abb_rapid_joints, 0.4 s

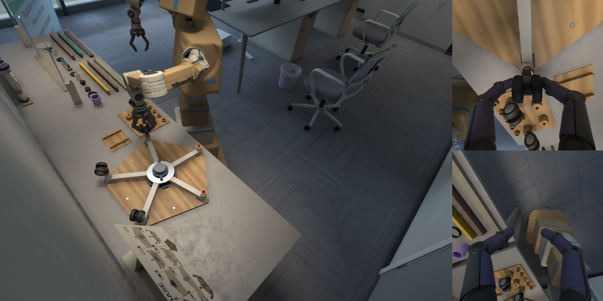R joints 133 57 -128 129 -75 16 -29, 302 -362 189, 0 0 -100, -100 -9 0, 46, tips 0 -31 146, 0 31 147. L joints 115 49 -128 126 -66 2 -6, 308 324 110, -1 0 -100, 98 20 -1, 40, tips 0 27 145, 0 -29 146. Torso joints 504. Base. Camera 194 1295 1067, -22 -61 -76, -97 24 9
T_ROB_R: MoveAbsJ [133.1,57.3,-128.5,128.8,-75.3,15.5,-28.9], vmax, fine, tool0;
T_ROB_R: g_MoveTo 45.7;
T_ROB_R: Set_thumb [0.0,-31.3,146.3];
T_ROB_R: Set_index [0.0,31.1,146.9];
T_ROB_L: MoveAbsJ [115.2,49.2,-127.7,126.0,-65.7,2.4,-6.3], vmax, fine, tool0;
T_ROB_L: g_MoveTo 39.6;
T_ROB_L: Set_thumb [0.0,27.4,145.2];
T_ROB_L: Set_index [0.0,-28.7,146.1];
Set_torso [504.0];
Set_base [0.0,0.0,0.0];

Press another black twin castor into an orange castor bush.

T_ROB_R: MoveAbsJ [133.4,57.1,-128.3,128.5,-75.5,16.1,-29.1], vmax, fine, tool0;
T_ROB_R: g_MoveTo 45.6;
T_ROB_R: Set_thumb [0.0,-31.4,146.2];
T_ROB_R: Set_index [0.0,30.9,146.9];
T_ROB_L: MoveAbsJ [110.8,49.8,-125.4,124.6,-66.3,-0.2,-7.5], vmax, fine, tool0;
T_ROB_L: g_MoveTo 24.8;
T_ROB_L: Set_thumb [0.0,-8.7,127.6];
T_ROB_L: Set_index [0.0,22.6,117.1];
Set_torso [501.5];
